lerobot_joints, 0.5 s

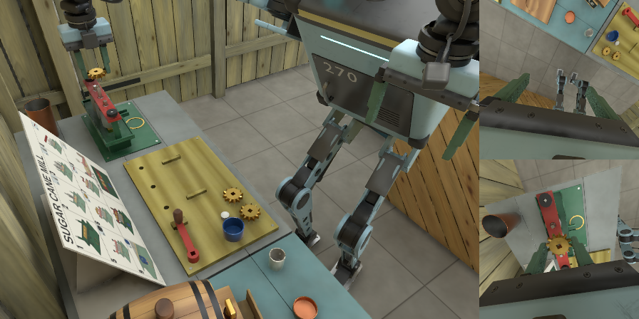R joints 151 73 -115 85 -82 91 -65, 505 -531 175, 0 1 -100, -97 25 0, 47. L joints 150 50 -82 121 120 -104 77, 386 206 315, 0 0 -100, 0 -100 0, 110. Torso joints 304. Base. Camera 876 307 641, -55 -49 -67, -68 73 2
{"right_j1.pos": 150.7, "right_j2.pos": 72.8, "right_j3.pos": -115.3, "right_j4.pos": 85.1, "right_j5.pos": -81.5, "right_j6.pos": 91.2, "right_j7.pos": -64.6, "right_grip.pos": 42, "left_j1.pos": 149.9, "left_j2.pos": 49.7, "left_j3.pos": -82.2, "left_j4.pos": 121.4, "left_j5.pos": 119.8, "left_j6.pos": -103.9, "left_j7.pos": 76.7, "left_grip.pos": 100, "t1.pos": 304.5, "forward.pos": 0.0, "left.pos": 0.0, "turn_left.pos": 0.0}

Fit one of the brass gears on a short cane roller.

{"right_j1.pos": 146.4, "right_j2.pos": 73.2, "right_j3.pos": -115.8, "right_j4.pos": 81.7, "right_j5.pos": -82.9, "right_j6.pos": 86.9, "right_j7.pos": -69.0, "right_grip.pos": 33, "left_j1.pos": 149.9, "left_j2.pos": 49.7, "left_j3.pos": -82.2, "left_j4.pos": 121.4, "left_j5.pos": 119.8, "left_j6.pos": -103.9, "left_j7.pos": 76.7, "left_grip.pos": 100, "t1.pos": 304.6, "forward.pos": 0.0, "left.pos": 0.0, "turn_left.pos": 0.0}
